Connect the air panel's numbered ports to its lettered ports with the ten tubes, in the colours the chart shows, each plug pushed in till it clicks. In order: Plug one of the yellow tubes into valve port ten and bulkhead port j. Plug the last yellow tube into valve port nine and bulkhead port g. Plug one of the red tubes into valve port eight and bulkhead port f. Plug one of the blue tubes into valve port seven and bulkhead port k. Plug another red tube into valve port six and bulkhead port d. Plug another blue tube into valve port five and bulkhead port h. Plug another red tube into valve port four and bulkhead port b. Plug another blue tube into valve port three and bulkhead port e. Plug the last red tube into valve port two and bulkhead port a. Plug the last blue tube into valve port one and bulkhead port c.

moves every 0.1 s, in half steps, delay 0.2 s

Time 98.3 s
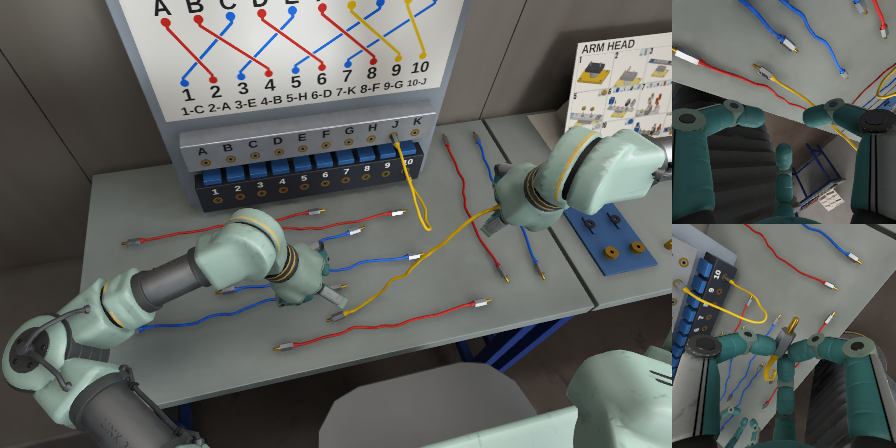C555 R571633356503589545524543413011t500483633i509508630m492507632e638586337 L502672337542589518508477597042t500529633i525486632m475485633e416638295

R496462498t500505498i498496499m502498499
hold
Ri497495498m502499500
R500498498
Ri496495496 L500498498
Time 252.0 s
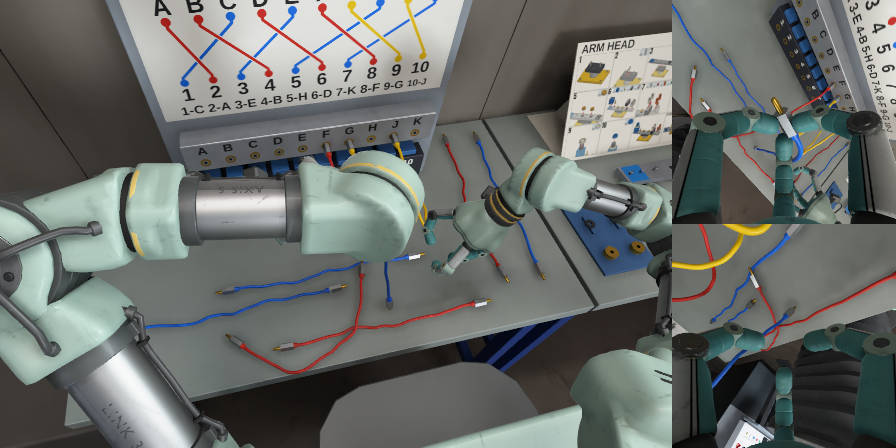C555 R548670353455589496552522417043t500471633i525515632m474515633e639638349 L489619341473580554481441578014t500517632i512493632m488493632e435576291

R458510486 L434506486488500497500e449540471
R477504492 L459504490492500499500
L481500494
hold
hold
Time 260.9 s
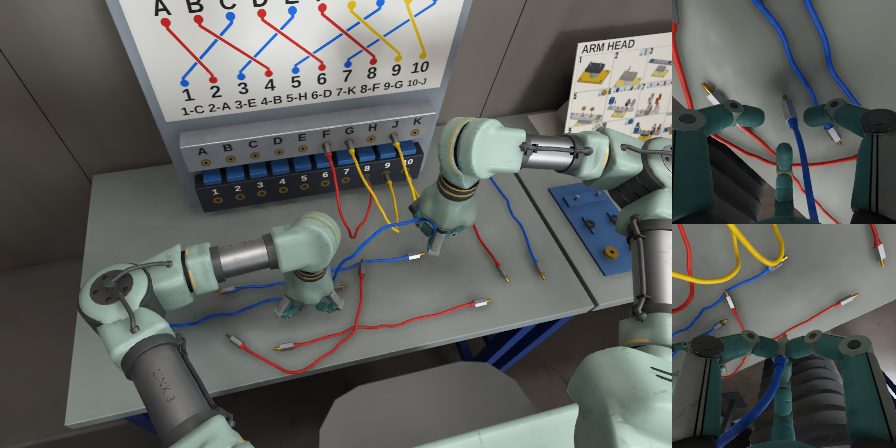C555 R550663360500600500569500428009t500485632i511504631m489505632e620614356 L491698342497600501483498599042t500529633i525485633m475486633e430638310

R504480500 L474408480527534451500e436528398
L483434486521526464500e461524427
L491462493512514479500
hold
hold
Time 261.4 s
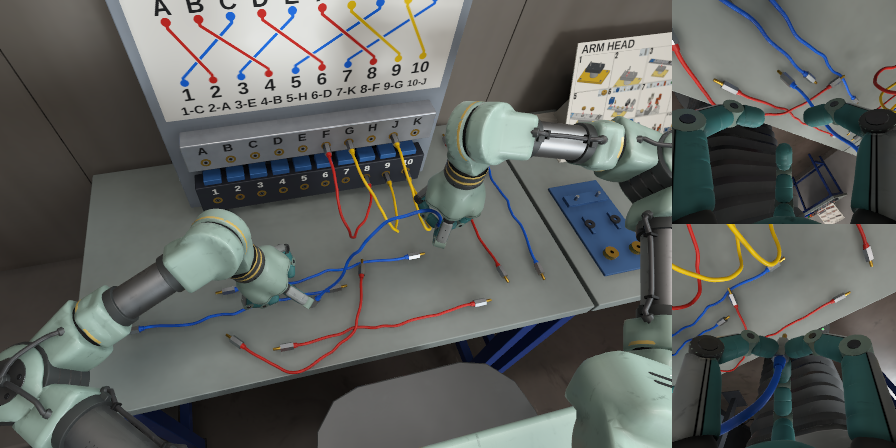C555 R551657360500600500569500428010t500485632i511504631m489504632e621609355 L485675338538591517506479598042t500529633i525485633m475486633e411641285

L504498498500500500500
hold
Rt500508494i493494494m508492493
hold
hold
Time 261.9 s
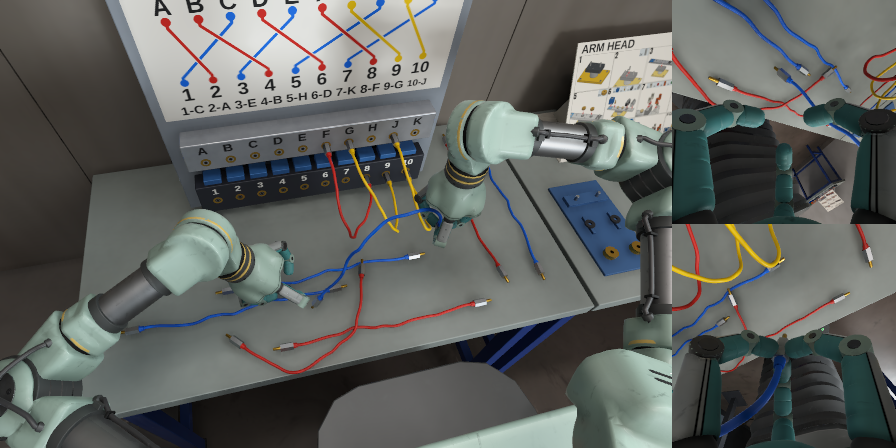C555 R551657360500600500569500428010t500485632i511504631m489504632e621609355 L484673338542589518507477597042t500529633i525485633m475486633e410642283

R504498498 L504500498
hold
hold
hold
hold
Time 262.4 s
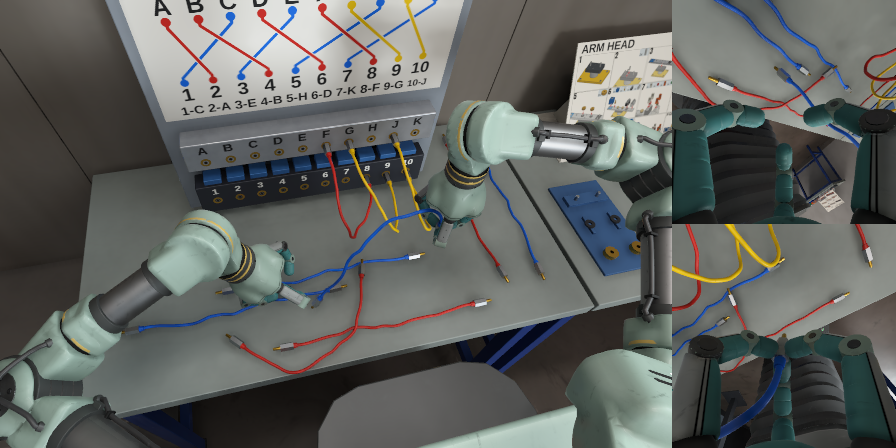C555 R551657360500600500569500428010t500485631i511504631m489504632e621609355 L485673338542589518507477597042t500529633i525485633m475486633e410642283

L506512501499498506500
L510530503497496514500
L519556508495492527500
L525578514491486535500
L532596517490484543500
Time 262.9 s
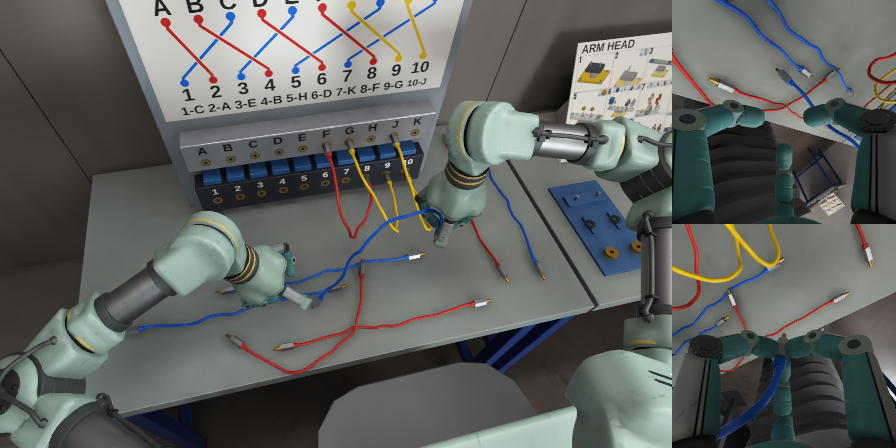C555 R551657360500600500569500428010t500485631i511504631m489504632e621609355 L485676338539590518507478597042t500529633i525485633m475486633e411643285

L536602519492482545500
Rt500509494m509492492 L538594520494486539500
L538578520497488530500
L536556521498494518500
L534538519499496510500
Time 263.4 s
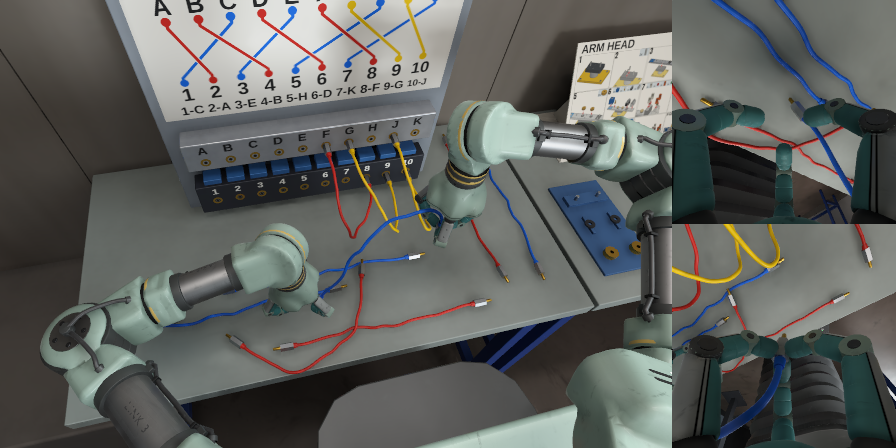C555 R552657360500600500569500428010t500485631i511504631m489504632e621609355 L491697342509599514502486599042t500529633i525485633m475486633e423646302

L528522515
L521512510
L513504505
L506500501
hold
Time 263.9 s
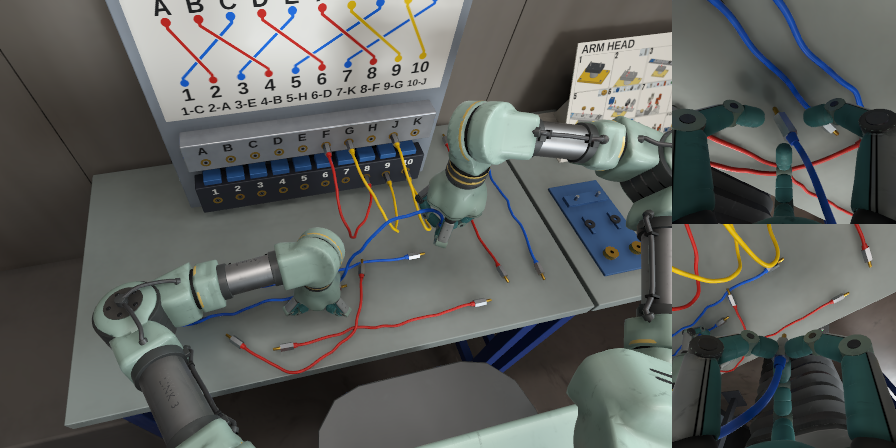C555 R552657360500600500569500428010t500485631i511504631m489504632e621609355 L497706346500599512499488599042t500529633i525485633m475486633e433649311

hold
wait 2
L498498498
L498496498
hold
hold
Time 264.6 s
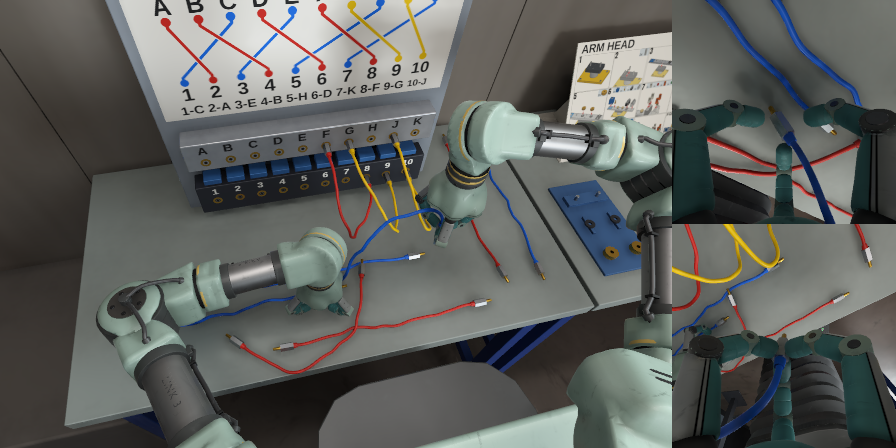C555 R552657360500600500569500428010t500485631i511504631m489504632e621609355 L498706347500599512500488599042t500529633i525485633m475486633e434649311

hold
Ri493495495m509491492 L500498498t500495500i496502500m504502500
Lt500487500i489506500m510506500
Li489506500m510506500
Lt500490500i489507500m510506500
Lt500492500i495503500m509505500
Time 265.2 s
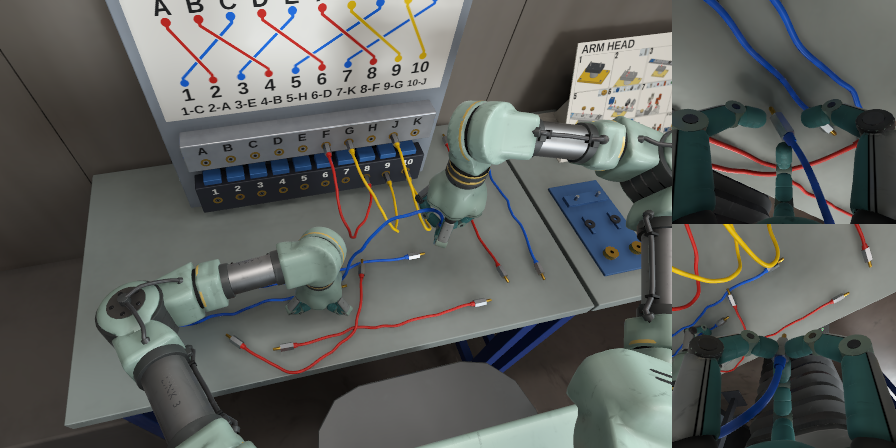C555 R552657360500600500569500428009t500485631i511504631m489504632e621609355 L498706347500599512499488599034t500525633i522487633m478487633e434649311

Lt500493500m505503500
Lt500503499i498501499m501500499
Lt500499496i491506494m507504494
Lt500494492i485510487m513508488
Lt500489491i483510485m516510486
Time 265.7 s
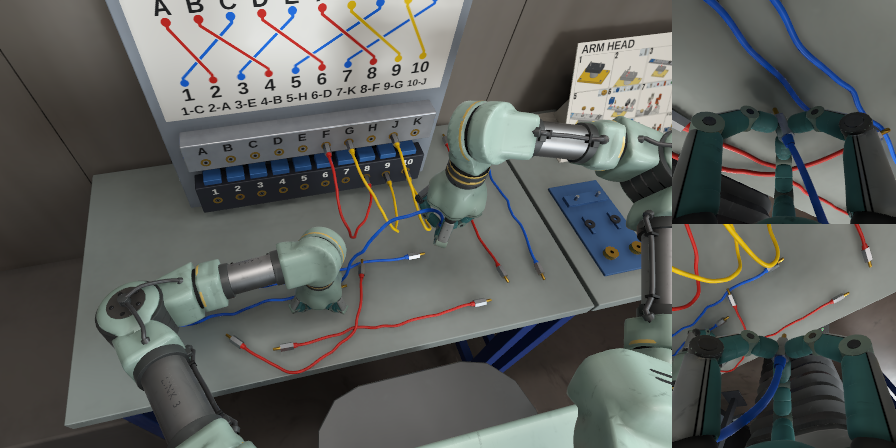C555 R552657360500600500569500428010t500485631i511504631m489504632e621609355 L498706347500599512499488599013t500514634i513492634m487492634e434649311

L500496498t500489492i485509487
L500488498
R500496498 L500476498
R494492503506498501500 L498460500504498502500
R487486511515496505500 L495448507510496501500
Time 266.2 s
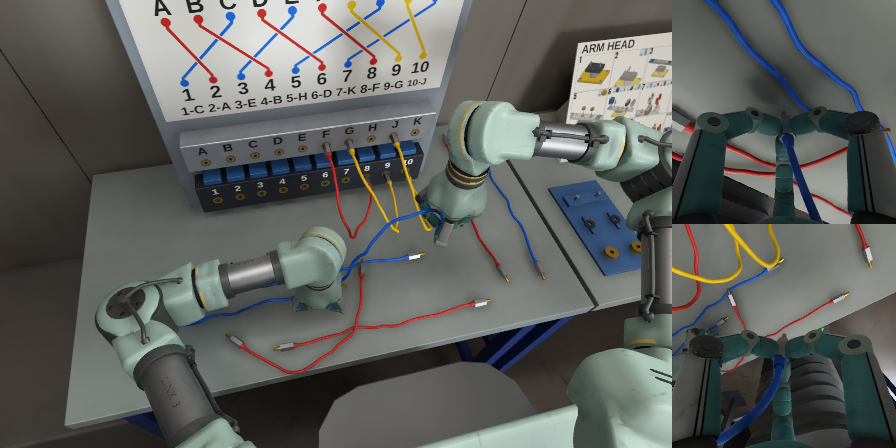C555 R552657360500600500569500428009t500485631i511504631m489504632e621609355 L498706347500599512499488599009t500514630i510495631m489494630e434649311

R472474525531492509500 L488442523526492502500e492478497
R457464538546488514500 L480446540543486504500
R444456550560484514500 L470454559561482506500
R437452556566482514500 L463462574573478507500
R438452562569480509500t500510494m510491491 L461470580579480506500
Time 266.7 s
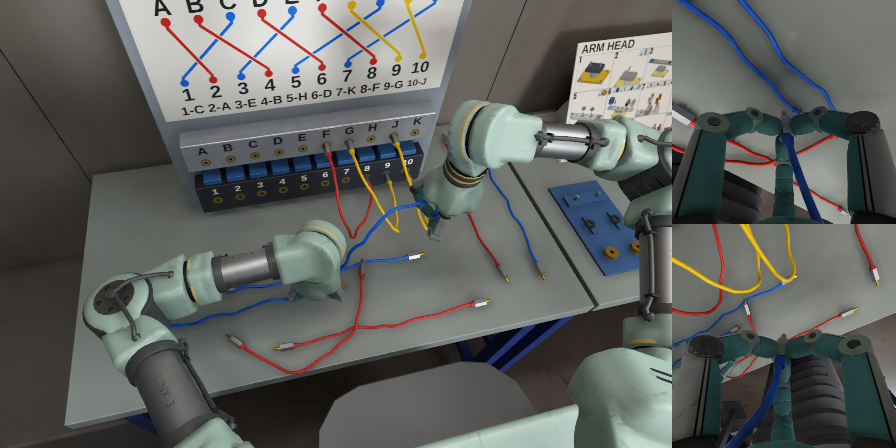C555 R546652366493598519572518433009t500485631i511504631m489504632e618609355 L495695352497595530494470595009t500514631i510495631m489494630e431644310

R444454564569480507500t500511493i491494493m511490489 L466476582581484506500
R456462563565482504500t500512492i490493492m513489488e467548515 L471486577575488505500
R466472562560482502500i489492491m514489487 L479496572571494505500
R474478563556484501500 L485504570565498504500
R480484564554484501500 L491510569563500504500
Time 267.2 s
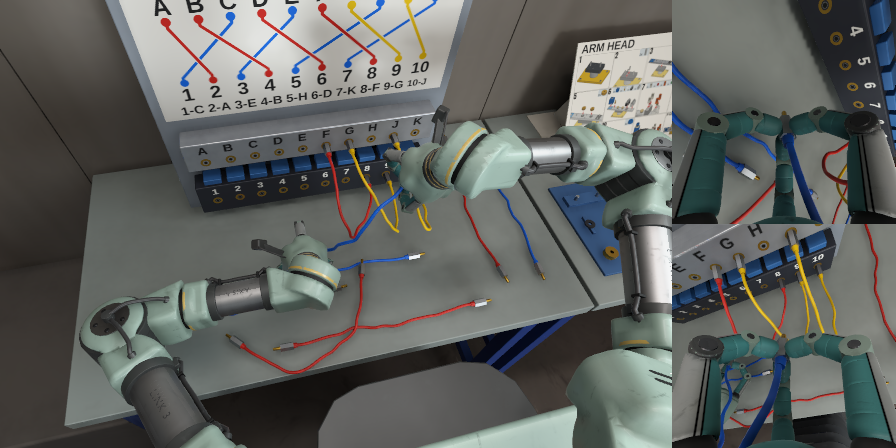C555 R533643381482576562578550462009t500485631i511504631m489504632e611615358 L487689372486564576486423562009t500514630i510495631m489494630e429657304

R488486565554484499500 L495514571562502502500
R498488566552484499500 L503518570560506502500i485510487m514510489
R524490564546486498500 L521520568553508503500
R552490559538488500500 L542518564542508502500
R585496550526492500500 L568512556526504502500e570530541
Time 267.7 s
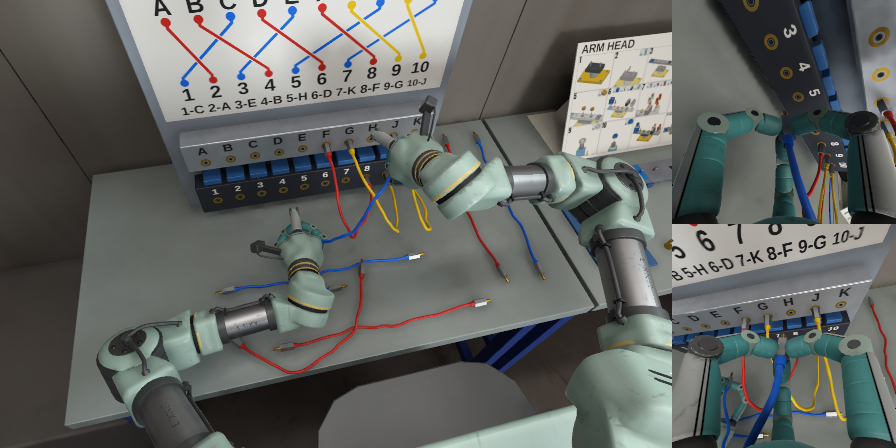C555 R529639396474549583581558492009t500485631i511504631m489504632e611630359 L484690387485527595487404525009t500514630i510495631m489494630e431667300

R602504540516496500500 L587506548514502501500e581522550
R597522531514498503500t500509495i494495496m509491492 L596502541e588516554
R575542525516498504500t500508495m509492492 L594502539
R540568524520496504500t500509495 L582502536
R514582525525496506500 L565500532
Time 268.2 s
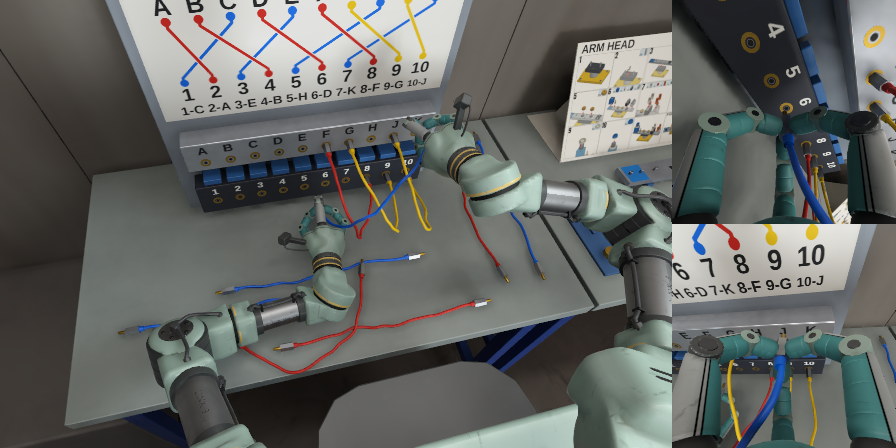C555 R546639408469532590581558508009t500485631i511504631m489504632e631639353 L499692400488507599489401505009t500515631i510495631m489495631e445674308

R498586524527494505500 L547500526
R494578521525494506500t500510494i493494494m510491491 L532500521
R494560517520496504500t500509494i494495495m509491492 L519498514t500487493i483509486m517509487
R495544515516498502500m509492492 L511496507
R495526511512498501500i495496496
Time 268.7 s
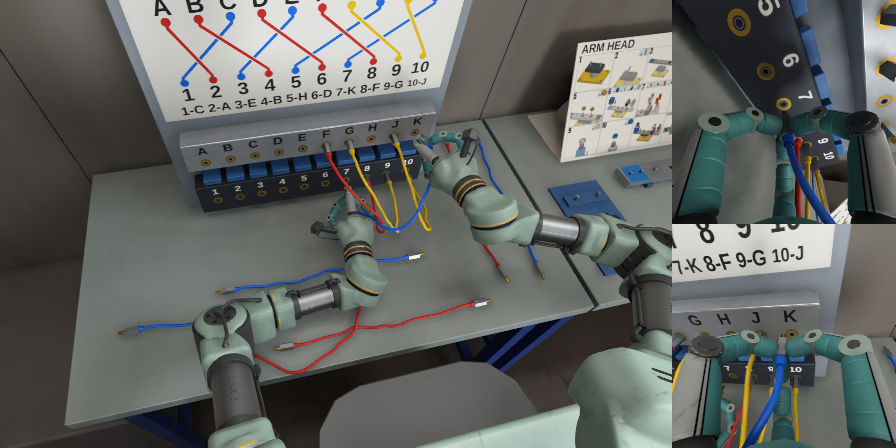C555 R550656414465515592578559520009t500485631i511504631m489504632e640655346 L513693407488507599489401505009t500515631i509495631m489495631e460676315

R495514507508498501500
R496504502
Lt500489493i484510487m516509488
Li484509487
R500498498500502500500 Li485509488m515509489
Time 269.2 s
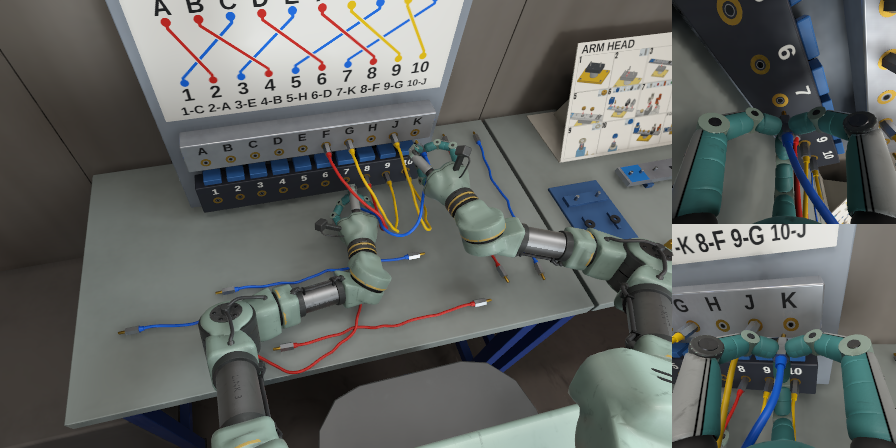C555 R550663417463506593577558527009t500486631i511504632m489504632e640661344 L514693409488507599489401505009t500514631i509494632m489494631e461675316

Lt500490494
Lm514508489
R498496498502502500500 L498498498i486508489m514508490
R497496508504508500500 L497500508500496500500
R496498518508514501500 L494502519500490502500
R493500527508516501500 L492502525500488502500t500491494
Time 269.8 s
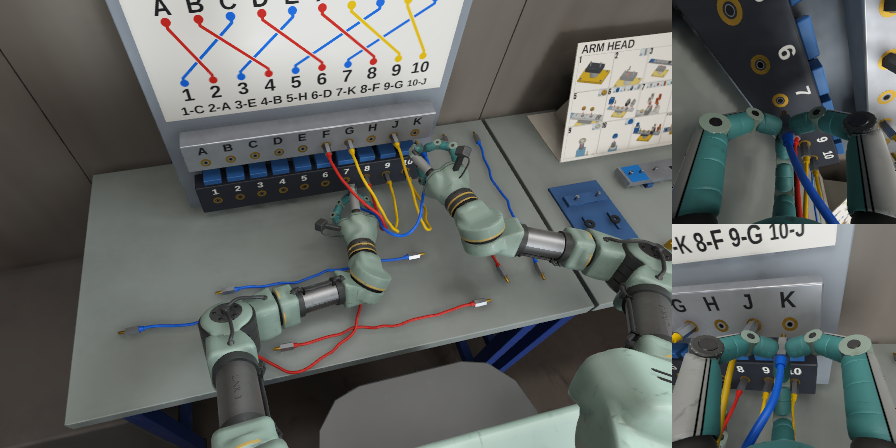C555 R550663417464506593577558526009t500486631i511504632m489504632e639661344 L514693409488507599489401505009t500514632i509495633m489494632e461675316

R495500527508514501500 L490502525i487508489m513508490
R494496523 L490502521498494500500
R494494519 L493500515
R494494517502502500500 L497500512
R494496519 L493502515500500500500
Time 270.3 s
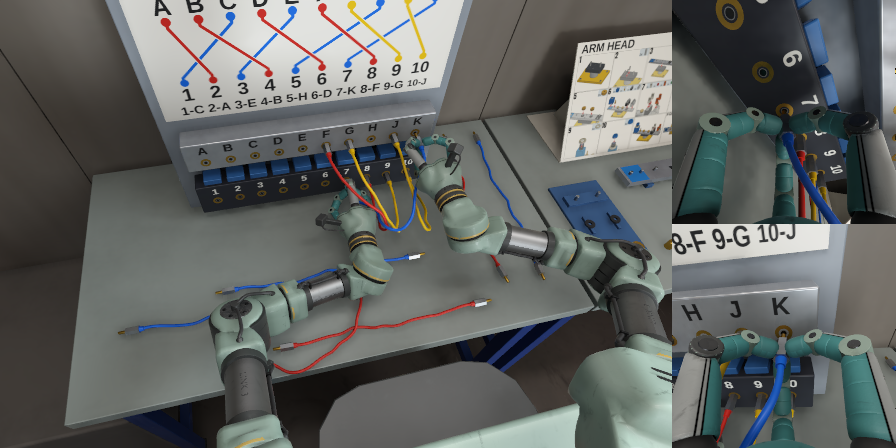C555 R549664423472501596579557522009t500486631i511504632m489504632e633665345 L512695414482506598490401505009t500514632i509495633m489494632e466675318

R494496521i494495495 L494502521
R492496525t500510493i492494493m511491490 L492502525
R494498523t500511493i490493492m513490489 L492500525t500489494i486508489m514508490
R494498521t500512492i488492490m515489487 L492498525
R494498519t500513492i487491490m516489487 Lt500488493i484508488m515508489
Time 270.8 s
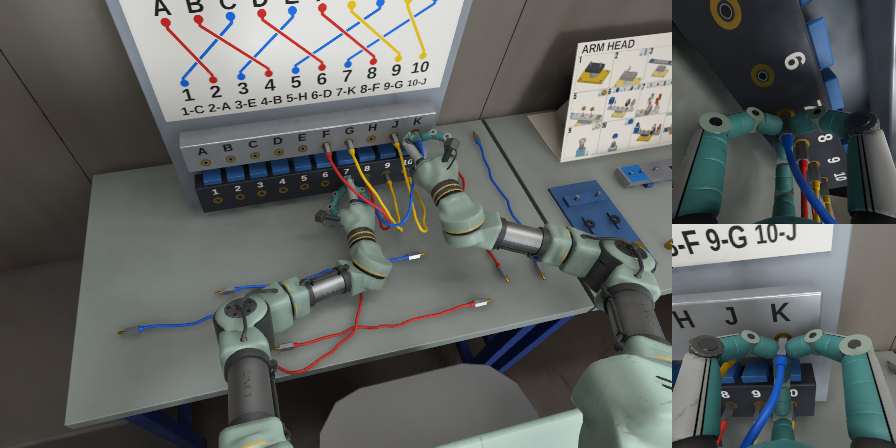C555 R548663426473501596579557522009t500486630i511504631m489504631e630664347 L512695417482506598490401505009t500515631i509495632m490494631e468674319

Ri486491489m516489486
Rt500512493i482492487m518492486 Li484509488m515509489
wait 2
R500498500 L498496502e498492504
R503498490 L501494492e494494501
R503498488 L501494490
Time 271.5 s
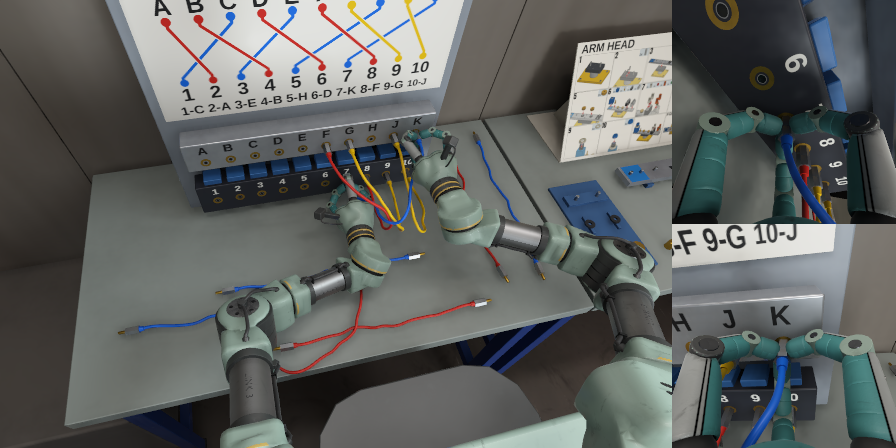C555 R548663427473501596579557522009t500487630i512504631m489504631e630664347 L512695418482506598490401505009t500515631i510495632m490494631e468674319

hold
Rt500510493i483493487m517492487
Lt500489493i486508488m514508489
Ri485493487m516492487 Li486507489m513508490
R501498492500500500500t500507495i488495491m512494491 Lt500492495i490506492m510506493
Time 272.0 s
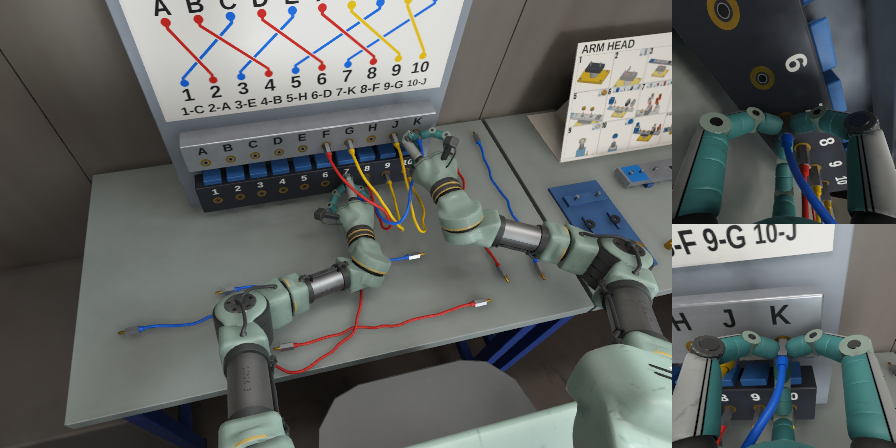C555 R548663427473501596579557522009t500487631i511504632m489504632e631664347 L512695418482507598490401505008t500515632i509495633m490494632e467673320

Rt500502498i496498497m505498497 Lt500497499i496502498m504502498
R499498494t500499500i501500500m499500500 L500494496t500501500i501500500m499500500
R500498496t500498500i502501500m498501500 Lt500502500i502499500m498499500
Rt500497500i503502500m497502500 L500494500t500503499i503498499m498499499
Rt500496500i504502500m497502500 Lt500504499i504498499m497498499
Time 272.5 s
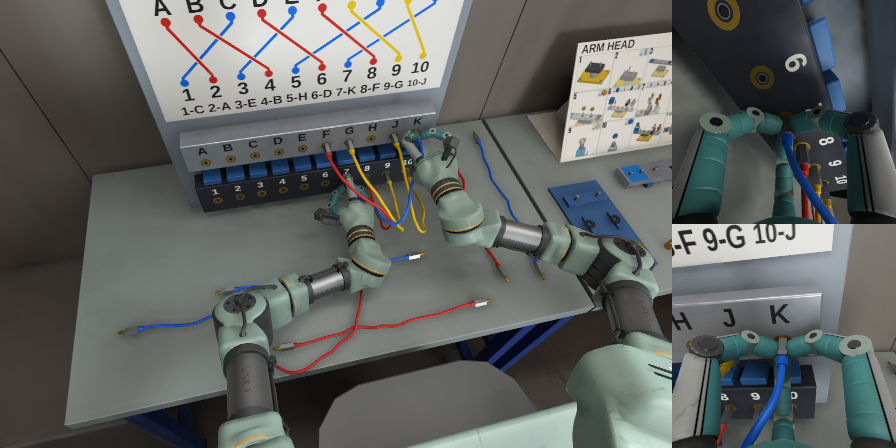C555 R548663426473501596579558522010t500485631i511504632m488505633e631664346 L512695417482507598490401505010t500515633i510495633m489494633e467674319

R500496496t500488501i511507500m489507500 L500496498t500511500i513493499m489493499
R503496488t500488502i511508501m489508500 L499498486t500512501i513492500m487492500
R507492473 L499496470m490494501
R520482454 L491496447t500503501
R532468439500500500500t500499500i502502500 L481494425t500501500
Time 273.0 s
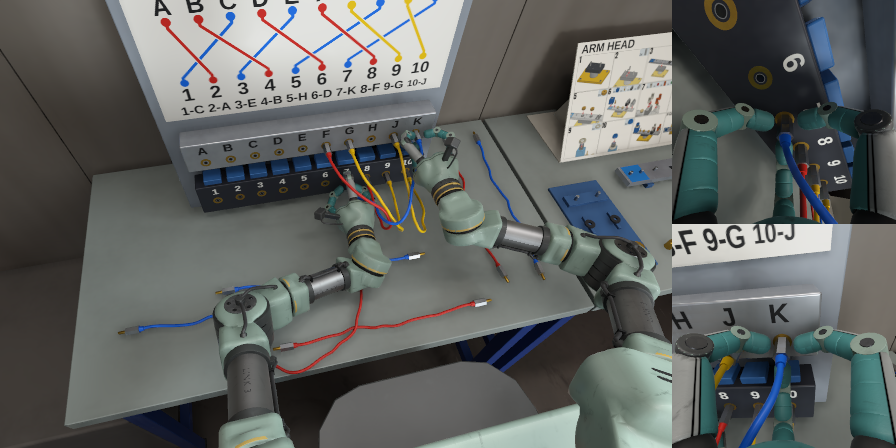C555 R549663426473501596579557522032t500474633i520510632m480510633e632664346 L512695417482506598490401505032t500526633i520489632m480488632e467673319

R549446427494500499500t500500499m499501500 L463490405494500499500
R561428422488500497500 L449482390485502495500t500500499e411510450
R565412419479500494500 L445470385475504494500e403494451
R561410420471500493500 L447460385467506493500
R551416423463500493500 L455456392464508497500
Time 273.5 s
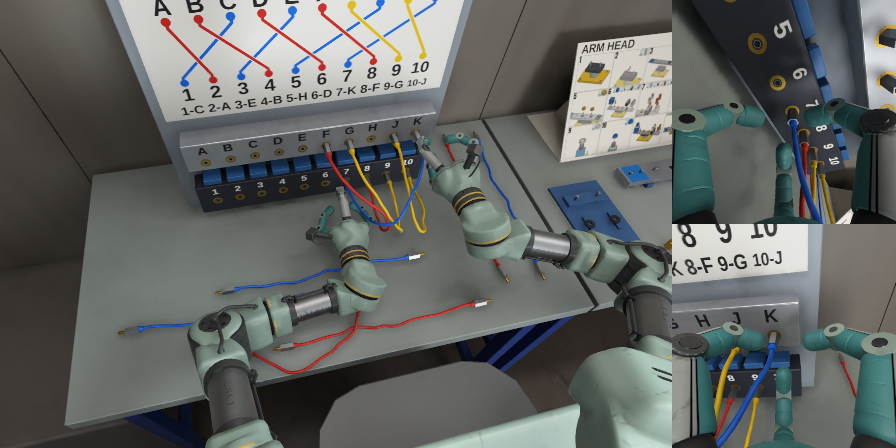C555 R557656413473504596579558520042t500471633i525514633m475514633e642660342 L507694401483510598489401509042t500530633i525485632m475486633e455678311

R541428428459500494500 L462458399462508500500
R534440432457500496500 L469460409460510504500
R528448437458500498500 L472462414459510508500
R522460440460500502500 L474464420457512512500
R514470440463498508500 L477466426453512515500e473442515
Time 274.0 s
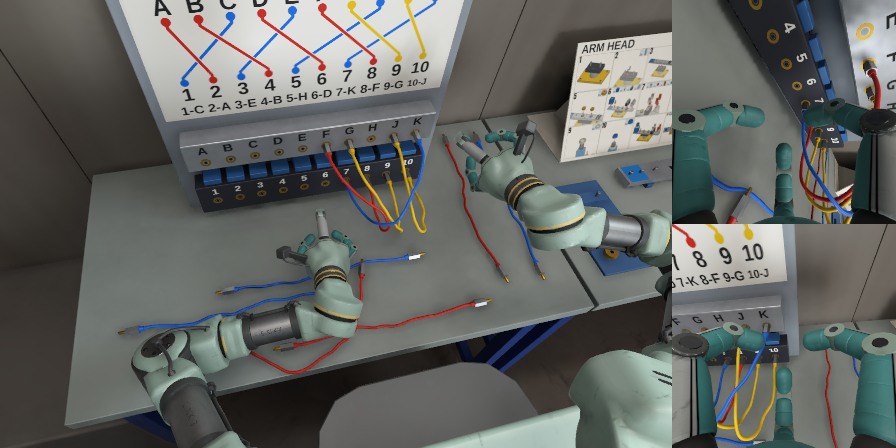C555 R569640397473530591582557505042t500471632i525514633m475514633e652642341 L498686377489536592488407535042t500529632i525485632m475486633e438674302

R511480443463498510500 L479468430451512515500
R510484439461500514500 L477468430449514517500
R506490421450502521500 L464472423442520524500
R502500399437504530500 L448480415437528530500
R494524398427506535500 L423504413437534534500
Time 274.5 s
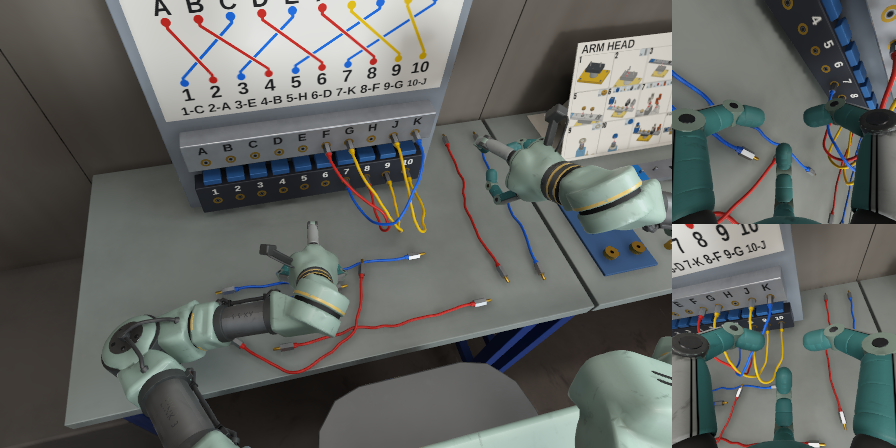C555 R573634383469556577578561486042t500471632i525514633m475514633e657625338 L492680359492568573504427568042t500529632i525485632m475486633e430657305

R485550411421508534500 L405532411441538532500
R474580436416512528500 L392558396436540526500e427502405
R466600455412514521500 L388570382431538519500e429514392
R461608468413516512500 L401566389435532512500
R463604473418516508500 L421556413446526507500
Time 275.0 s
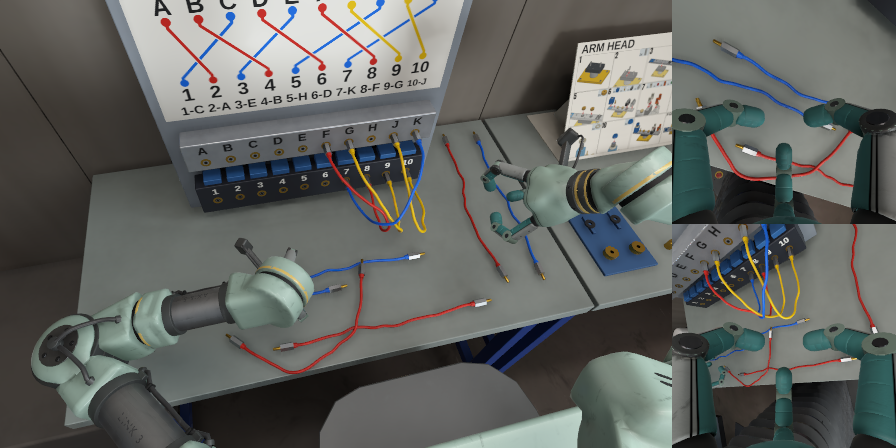C555 R571642364457579544562561451042t500471632i525514633m475514633e660623334 L476684340489590542535464586042t500529632i525485632m475486633e418646295

R470584479436512504500 L451534446464518503500
R480560484454510502500 L473518470480510502500
R491532489476504500500 L489506487
L495502494496500502500
R500500496498500500500 L500498498
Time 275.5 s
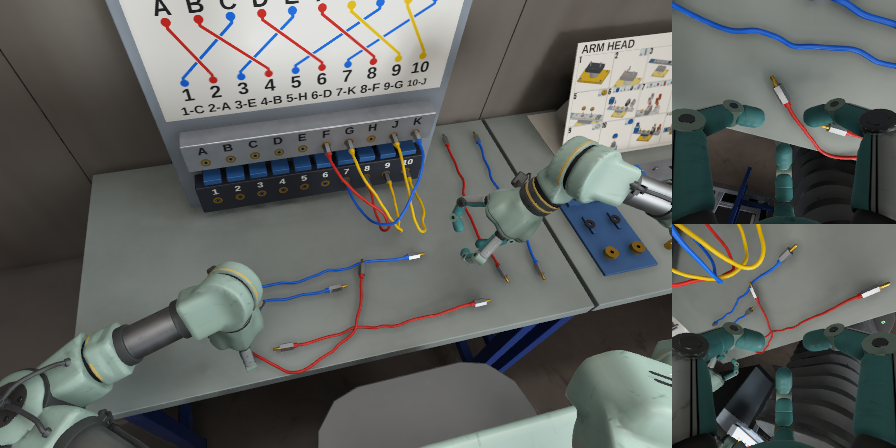C555 R563664357455589498552525418042t500471632i525514633m475514633e655633339 L460695322489599508553499585042t500529632i525485632m475486633e409648278

hold
hold
hold
hold
L498512500t500494500i496502500m504503500
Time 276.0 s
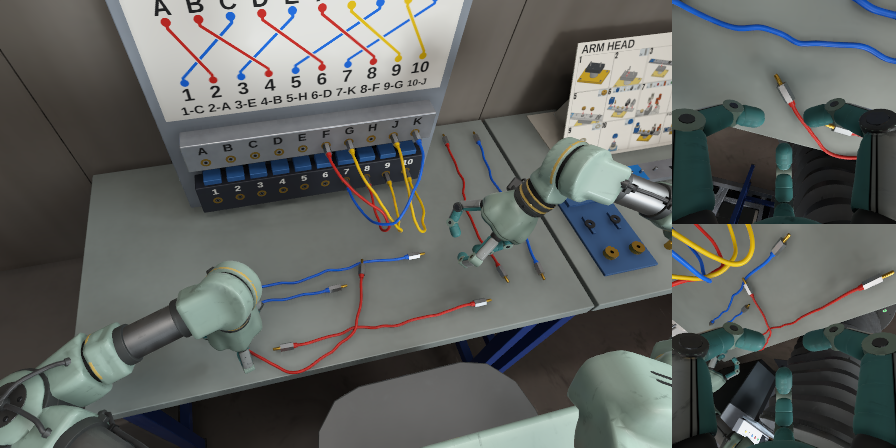C555 R563665357455589496551523417042t500471632i525514633m475514633e655633340 L460696322488599507553500585042t500529632i525485632m475486633e409648279

L494526503
L491548507i496502500m504503500
L487560511t500501500i499501500m501500500
L489562511502502500500t500499499i497502498m503502498
L491552507t500499500i498501500m502500500
L494534503t500500499i498501499m502501499
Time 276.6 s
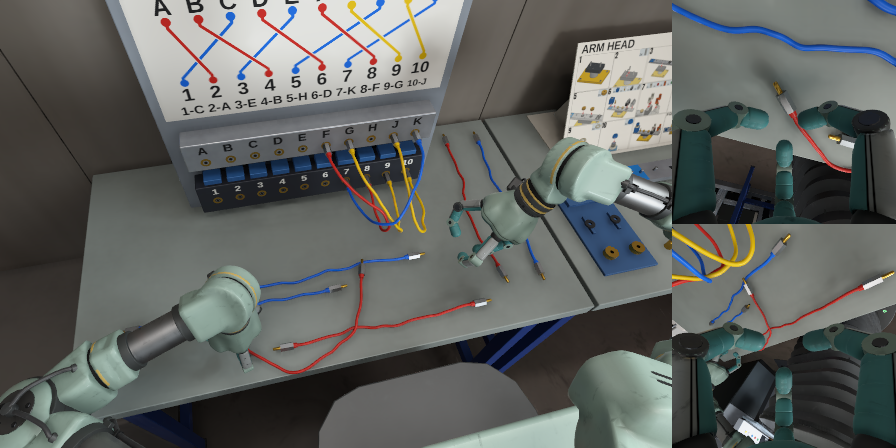C555 R563665357455589496551523417042t500471632i525514633m475514633e655633340 L459703323488599507553500585032t500524632i521487632m479488633e410654277

L496522500t500498499i496502498m505502498
Lt500500501i500501500m501500500
L500504498500500500500t500498500i497502499m503502499
Lt500501501i502499502m498499502
Lt500500501i501499502m498499502
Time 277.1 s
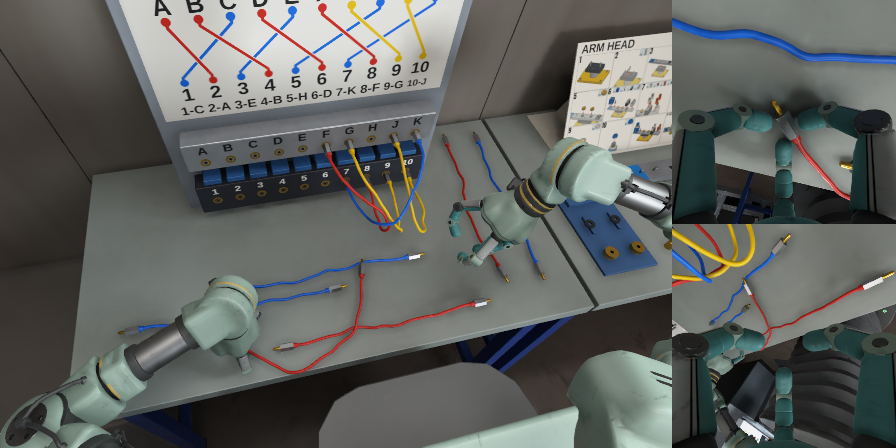C555 R563665357455589496551523417042t500471632i525514633m475514633e655633340 L457712324488599508553500585026t500523631i518489631m483490631e411660274

Lt500500501m497498502
Lt500496501i497502501m501501502
L502498498t500494500i496503500m503502501
Li495503500
Lt500495500i495503500m503502501
Lt500500499i499501499m500501500
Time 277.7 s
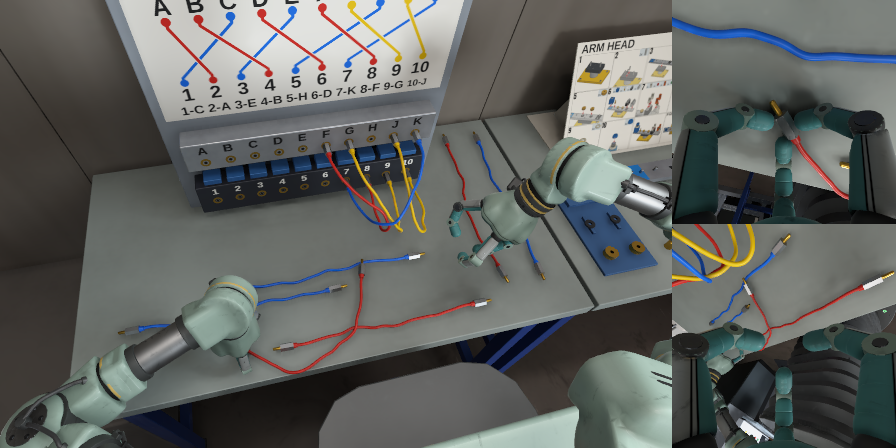C555 R563665357455589496551523417042t500471632i525514633m475514633e655633340 L457711324488599508553500585021t500519633i517491633m485491632e411660274

Lt500498498i497502497m503502498
Lt500496496i495504495m505504496
Li494504496m506504496
L500496498t500497498i498502499m503503498
L502488498t500496499i499503500
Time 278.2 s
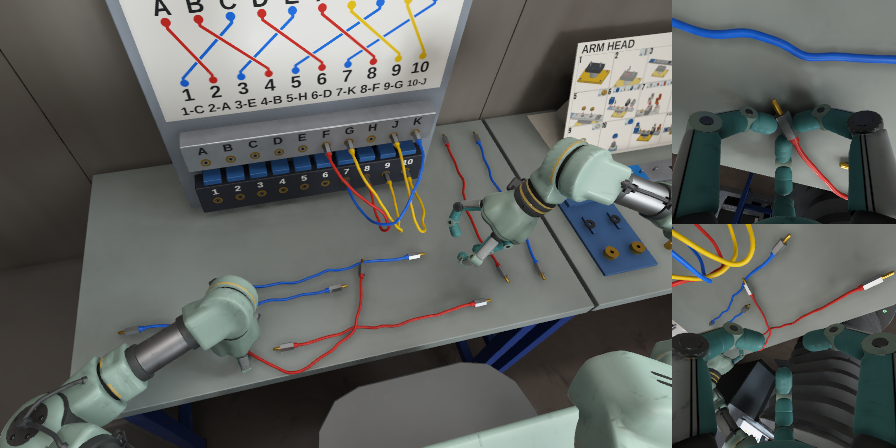C555 R563665357455589496551523417042t500471632i525514633m475514633e655633340 L457712324488599508553500585015t500518632i512492631m488492631e411660274

L502476498i500503500
L506452497502496500500m502503499
L510426495506492501500e494456521
L518386498512486501500
L522354500520478502500
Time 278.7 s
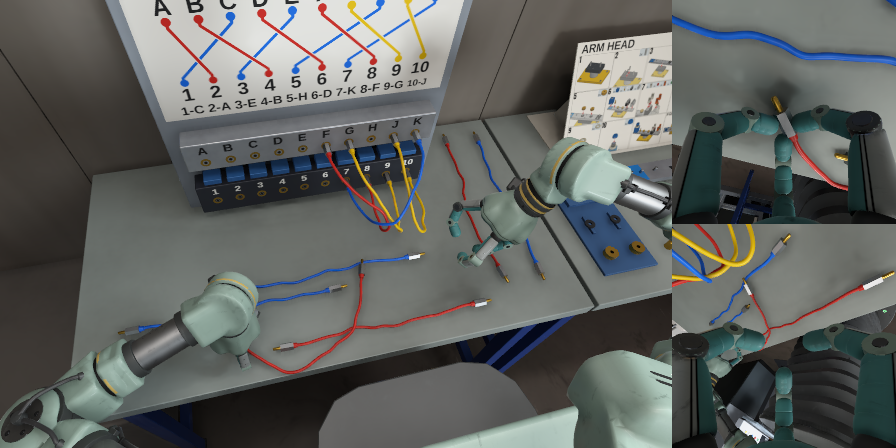C555 R563665357455589496551523417042t500471632i525514633m475514633e655633340 L458707324488599508552499585014t500517632i512492631m488492631e410658275

L526324503526472502500t500495497i499504498m502504498
L531310505528466501500i498504498
L541304510530466501500t500494497i497505498m503505498
L553308513530464499500m503505497
L573320523532466497500e567330550
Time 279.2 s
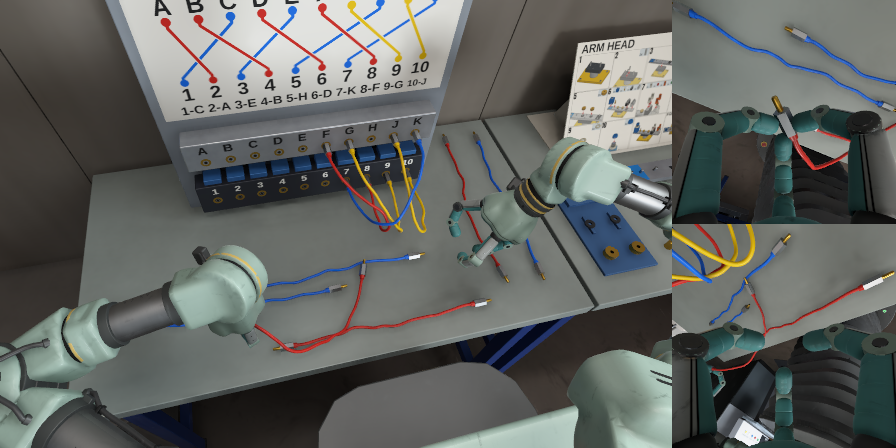C555 R563665357455589496551523417042t500471632i525514633m475514633e655633339 L463672326484596523536484592014t500517632i512492631m488492631e409633283

L592330533534466497500t500494496e585336552
L608340542534466495500i498505497e607344552
L619346547535466493500e623350542
L625348550535468491500e629364530
L625350550537470490500e634378517
